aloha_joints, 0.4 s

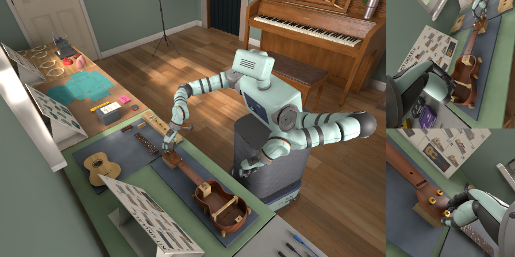R joints 91 44 -55 95 80 -94 82, 648 -45 82, -1 3 -100, 97 24 0, 20, tips 12 23 104, 20 56 106, 6 55 105. L joints 61 131 -36 124 135 -51 17, 472 355 202, 0 0 -100, -94 35 0, 0, tips 18 -37 68, 15 -41 105, 5 -37 62. Torso joints 90. Base. Camera 885 831 1003, -29 -69 -66, -90 44 -7
[1.067, 2.288, -0.625, 2.161, 2.364, -0.884, 0.289, 0.00, 0.018, -0.037, 0.068, 0.015, -0.041, 0.105, 0.005, -0.037, 0.062, 1.595, 0.759, -0.957, 1.651, 1.395, -1.634, 1.438, 0.24, 0.012, 0.023, 0.104, 0.020, 0.056, 0.106, 0.006, 0.055, 0.105, 0.090, 0.000, 0.000, 0.000]

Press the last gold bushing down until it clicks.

[1.067, 2.289, -0.626, 2.161, 2.364, -0.884, 0.288, 0.00, 0.019, -0.037, 0.068, 0.014, -0.041, 0.105, 0.005, -0.037, 0.062, 1.620, 0.760, -0.964, 1.652, 1.416, -1.670, 1.449, 0.25, 0.013, 0.023, 0.104, 0.020, 0.056, 0.106, 0.006, 0.056, 0.105, 0.090, 0.000, 0.000, 0.000]
